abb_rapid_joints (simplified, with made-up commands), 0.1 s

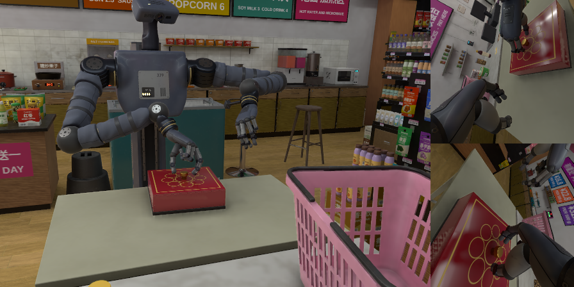R joints 47 19 -67 115 21 -77 4, 486 37 96, 43 -19 -88, 42 91 1, 53, tips 15 13 124, 24 80 126, 6 81 126, -10 40 66, -21 39 59. L joints 57 79 -63 131 55 -51 2, 479 279 173, 35 25 -90, -64 77 -4, 36, tips 15 -21 125, 24 -72 125, 6 -72 125, -10 -40 66, -21 -39 59. Torso joints 648. Base. Camera 1569 -222 482, -92 31 -25, 32 95 2
T_ROB_R: MoveAbsJ [47.0,19.1,-67.3,115.0,21.2,-77.5,4.3], v10, fine, tool0;
T_ROB_R: g_MoveTo 52.8;
T_ROB_R: Set_thumb [15.1,12.7,124.4];
T_ROB_R: Set_index [24.1,80.3,125.5];
T_ROB_R: Set_middle [6.3,80.7,125.6];
T_ROB_R: Set_ring [-9.8,40.1,65.8];
T_ROB_R: Set_little [-21.0,39.1,59.3];
T_ROB_L: MoveAbsJ [56.8,79.2,-62.6,131.3,55.1,-51.1,2.0], v10, fine, tool0;
T_ROB_L: g_MoveTo 35.9;
T_ROB_L: Set_thumb [14.8,-21.0,124.5];
T_ROB_L: Set_index [23.9,-71.8,125.3];
T_ROB_L: Set_middle [6.2,-72.0,125.2];
T_ROB_L: Set_ring [-10.1,-40.4,66.3];
T_ROB_L: Set_little [-21.1,-39.3,59.4];
Set_torso [648.3];
Set_base [0.0,0.0,0.0];

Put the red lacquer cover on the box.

T_ROB_R: MoveAbsJ [47.4,19.0,-67.0,115.3,21.6,-78.1,4.3], v20, fine, tool0;
T_ROB_R: g_MoveTo 63.0;
T_ROB_R: Set_thumb [15.1,4.7,124.4];
T_ROB_R: Set_index [24.1,88.3,125.6];
T_ROB_R: Set_middle [6.3,88.7,125.7];
T_ROB_R: Set_ring [-9.9,40.6,65.3];
T_ROB_R: Set_little [-21.2,39.1,58.8];
T_ROB_L: g_MoveTo 36.1;
T_ROB_L: Set_thumb [15.0,-21.0,124.7];
T_ROB_L: Set_index [24.3,-72.3,125.3];
T_ROB_L: Set_middle [5.8,-72.4,125.3];
T_ROB_L: Set_ring [-10.1,-40.3,65.8];
T_ROB_L: Set_little [-21.2,-39.5,59.4];
